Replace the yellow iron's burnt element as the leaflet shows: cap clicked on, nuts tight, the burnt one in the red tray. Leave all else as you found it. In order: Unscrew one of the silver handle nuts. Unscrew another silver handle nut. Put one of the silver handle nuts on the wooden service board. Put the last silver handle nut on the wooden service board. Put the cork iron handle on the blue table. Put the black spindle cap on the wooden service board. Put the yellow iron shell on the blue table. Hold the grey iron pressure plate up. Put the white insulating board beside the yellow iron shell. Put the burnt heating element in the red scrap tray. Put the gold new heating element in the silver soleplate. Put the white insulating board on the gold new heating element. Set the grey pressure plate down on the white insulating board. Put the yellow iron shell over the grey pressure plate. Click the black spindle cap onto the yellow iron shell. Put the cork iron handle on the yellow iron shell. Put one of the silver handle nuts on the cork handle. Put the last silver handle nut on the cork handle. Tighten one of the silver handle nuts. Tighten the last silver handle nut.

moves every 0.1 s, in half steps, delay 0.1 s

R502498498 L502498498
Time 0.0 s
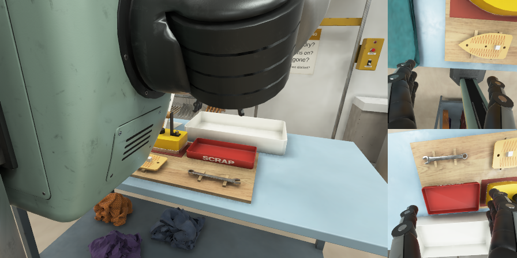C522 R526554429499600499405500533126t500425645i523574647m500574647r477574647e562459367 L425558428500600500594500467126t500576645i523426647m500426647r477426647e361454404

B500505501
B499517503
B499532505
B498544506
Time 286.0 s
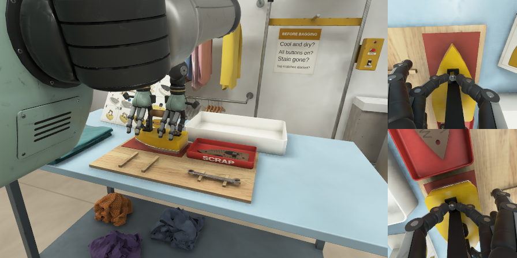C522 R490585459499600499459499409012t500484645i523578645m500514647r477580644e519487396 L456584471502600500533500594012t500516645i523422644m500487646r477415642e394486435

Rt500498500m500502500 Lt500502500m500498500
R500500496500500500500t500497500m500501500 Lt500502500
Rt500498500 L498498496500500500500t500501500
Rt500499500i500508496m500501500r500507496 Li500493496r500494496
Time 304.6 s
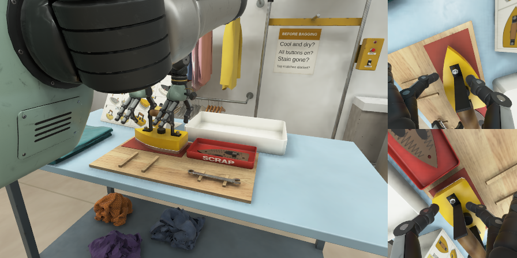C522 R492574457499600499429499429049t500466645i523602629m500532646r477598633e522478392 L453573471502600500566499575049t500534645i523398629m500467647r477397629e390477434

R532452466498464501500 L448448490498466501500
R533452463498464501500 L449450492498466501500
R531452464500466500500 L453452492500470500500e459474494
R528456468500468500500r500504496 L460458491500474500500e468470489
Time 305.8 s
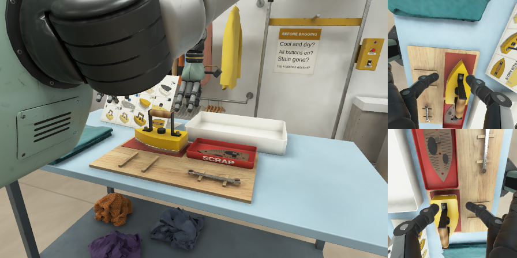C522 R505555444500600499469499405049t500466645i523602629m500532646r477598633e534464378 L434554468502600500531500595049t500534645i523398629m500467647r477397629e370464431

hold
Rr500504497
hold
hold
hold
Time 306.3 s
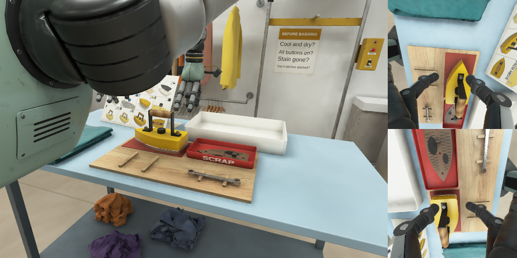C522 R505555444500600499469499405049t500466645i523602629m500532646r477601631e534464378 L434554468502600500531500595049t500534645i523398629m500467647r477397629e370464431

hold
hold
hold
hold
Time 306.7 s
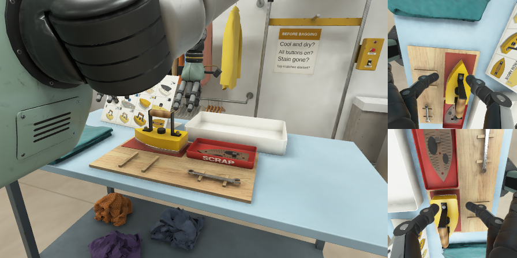C522 R505555444500600499469499405049t500466645i523602629m500532646r477603629e534464378 L434554468502600500531500595049t500534645i523398629m500467647r477397629e370464431

hold
hold
hold
hold
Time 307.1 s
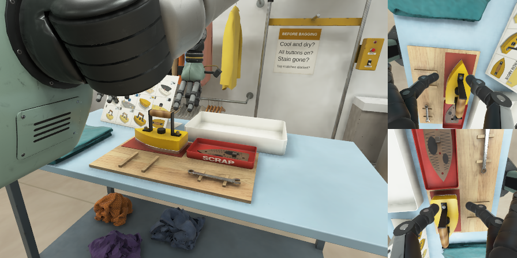C522 R505555444500600499469499405049t500466645i523602629m500532646r477603629e534464378 L434554468502600500531500595049t500534645i523398629m500467647r477397629e370464431

done
